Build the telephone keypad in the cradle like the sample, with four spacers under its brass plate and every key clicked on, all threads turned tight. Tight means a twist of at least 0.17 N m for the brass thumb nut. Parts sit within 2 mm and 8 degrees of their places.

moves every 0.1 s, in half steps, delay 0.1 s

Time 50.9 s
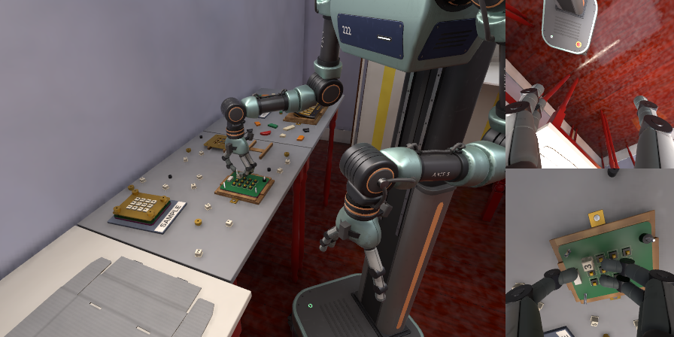C533 R481645476500600500574500433032t500474630i512524631m488523630e558581501 L543629354500600500548500412126t500575645i512426647m488426647e620576373

R559478528500584500500
R567488529500596500500
R571494530500602500500
R571498532500602500500
R569504532500602500500
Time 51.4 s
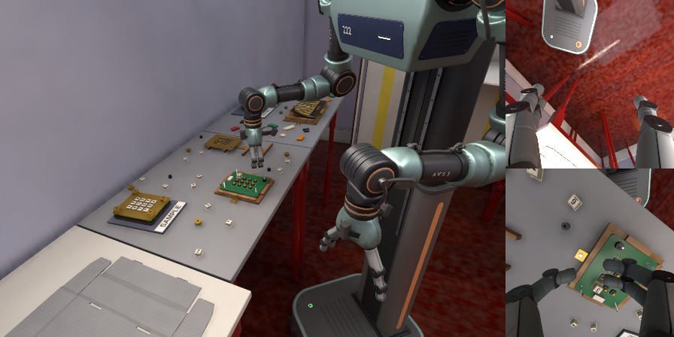C533 R496641483500600500508500400034t500474629i512525630m488525631e570576511 L543629355500600500548500412126t500575645i512426647m488426647e620576373

R565508529498600500500
R562516526498594500500
R554522524500584498500
R537522517500560498500
R521520509500534500500
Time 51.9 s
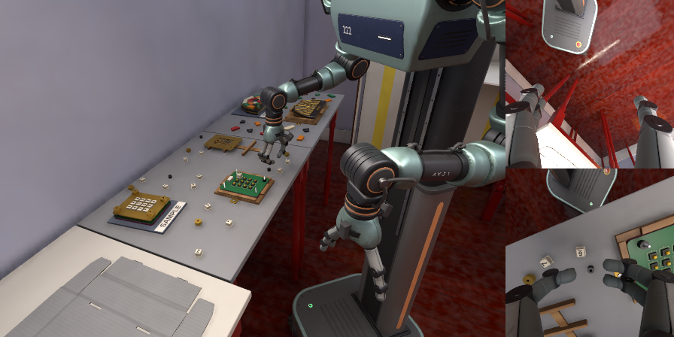C533 R513644491500600500427500432034t500474629i512525630m488525631e583567523 L543629355500600500548500412126t500575645i512426647m488426647e620576373

R509516504500516500500
R502510500
hold
hold
hold
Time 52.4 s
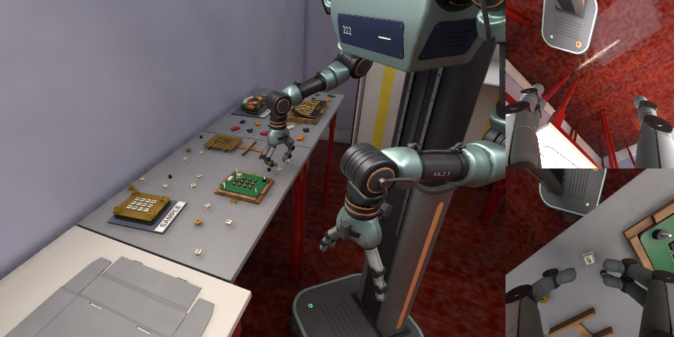C533 R516648493500600500417500445034t500474629i512525630m488525631e585566523 L543629355500600500548500412126t500575645i512426647m488426647e620576373

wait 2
R500506500t500506500i500495500m500495500
R500514500
R500522500500502500500m500495500
R500526500t500503500i500495500m500495500
R502524500i500495500m500495500
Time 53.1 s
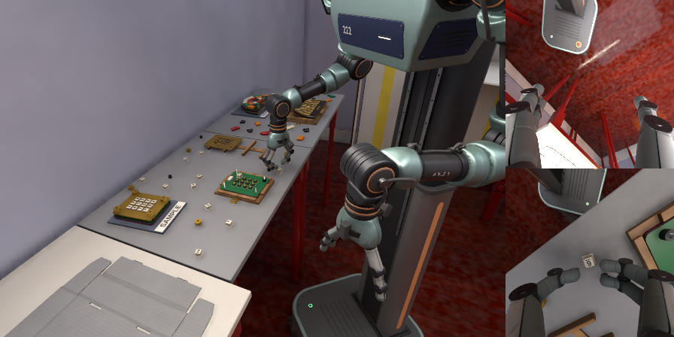C533 R516653493500600500416500445023t500480630i512520630m488520631e585568521 L543629355500600500548500412126t500575645i512426647m488426647e620576373

R502516500t500502500i500495500m500495500
R500506500t500503500i500495500m500495500
R500502500t500504500i500495500m500495500
Rt500504500i500495500m500495500
Rt500504500i500495500m500495500
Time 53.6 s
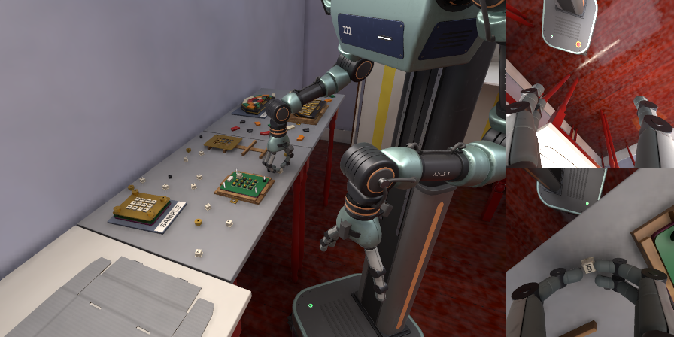C533 R516655493500600500416500445013t500483630i512513630m488513631e585568520 L543629355500600500548500412126t500575645i512426647m488426647e620576373

Rt500504500i500495500m500495500
Rt500499500i500499500m500495500
Rt500499499i500500499m500495500
Rt500502499i500498499m500500499
Rt500504498i500497499m500499499
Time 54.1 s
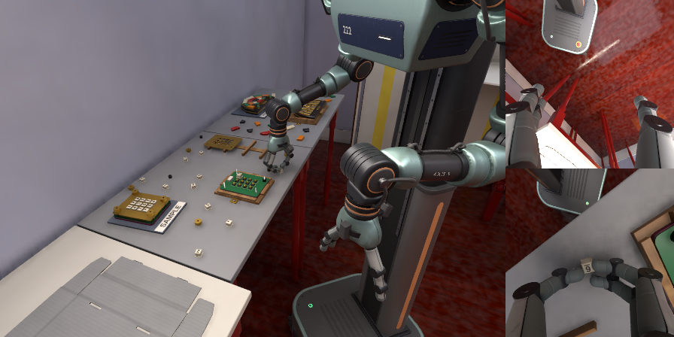C533 R516655493500600500416500445007t500484630i512511631m488506631e585568520 L543629355500600500548500412126t500575645i512426647m488426647e620576373

hold
Rt500504498i500496498
hold
R500496500
R500488500
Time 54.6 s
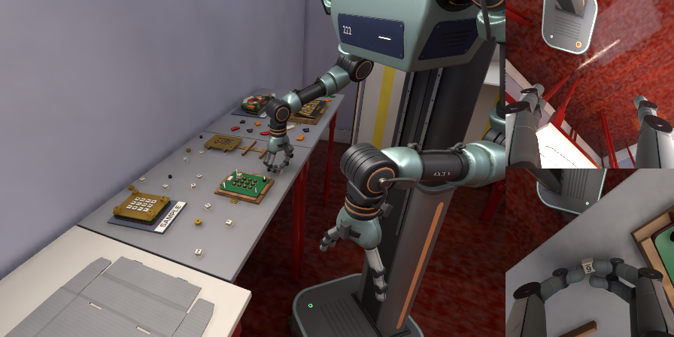C533 R516655493500600500416500445006t500485630i512511631m488506630e585568520 L543629355500600500548500412126t500575645i512426647m488426647e620576373

R500476498
R497460497500498500500
R485448493500496500500
R462450479500490500500
R436460465500484500500
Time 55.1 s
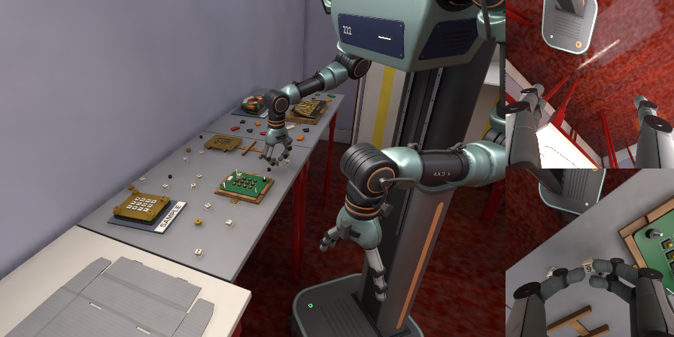C533 R514646492500600500418500443006t500485630i512511631m488506630e584567523 L543629355500600500548500412126t500575645i512426647m488426647e620576373

R412474454500478500500
R403488447500476500500
R405496448500476500500
R420502455502480500500
R443508469502486500500
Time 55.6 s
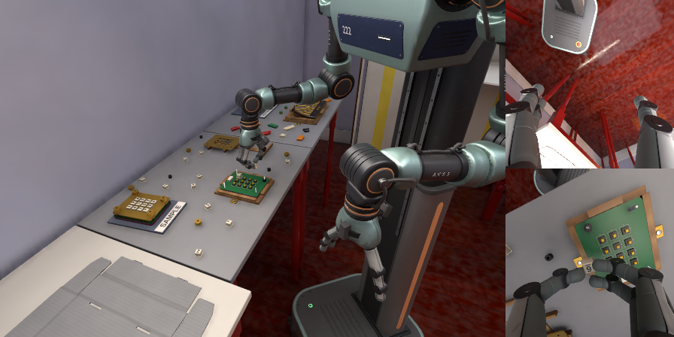C533 R490641479500600500431500428006t500486630i512511631m488506630e567578507 L543629354500600500548500412126t500575645i512426647m488426647e620576373

R466512480500492500500
R487518493500496502500
R498518500
R504514501
R502508500
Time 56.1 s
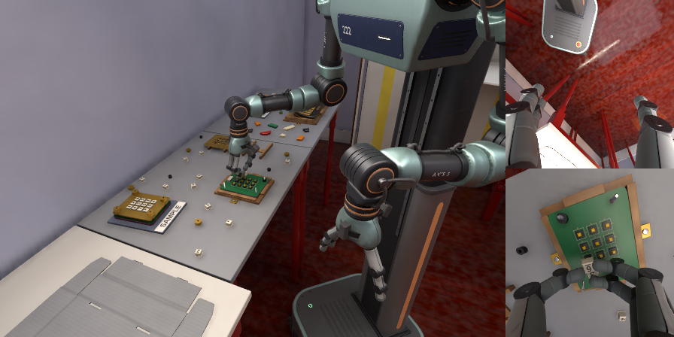C533 R483646475500600500435500424006t500486630i512511631m488506630e559581498 L543629355500600500548500412126t500575645i512426647m488426647e620576373

R502504500
hold
hold
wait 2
R502502500500496500500
R502504500500494500500
